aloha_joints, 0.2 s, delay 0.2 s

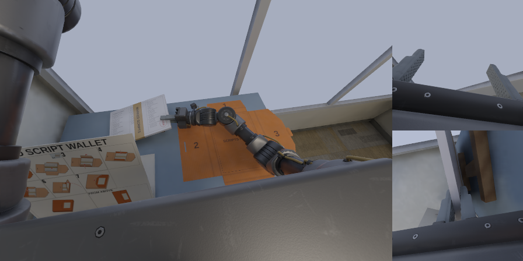R joints 26 12 -36 85 -45 -1 -69, 527 75 69, 25 95 -18, 2 -19 -98, 11. L joints 111 -19 75 106 28 -108 -68, 606 387 723, 81 -35 46, 54 76 -37, 110. Torso joints 746. Base. Camera 117 -11 626, 50 -8 -86, -16 -99 0
[1.936, -0.336, 1.302, 1.859, 0.489, -1.884, -1.194, 1.00, 0.459, 0.207, -0.634, 1.489, -0.793, -0.011, -1.202, 0.10, 0.746, 0.000, 0.000, 0.000]

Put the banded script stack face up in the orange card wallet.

[1.936, -0.338, 1.300, 1.862, 0.489, -1.886, -1.191, 1.00, 0.472, 0.217, -0.620, 1.568, -0.812, -0.058, -1.132, 0.00, 0.746, 0.000, 0.000, 0.000]
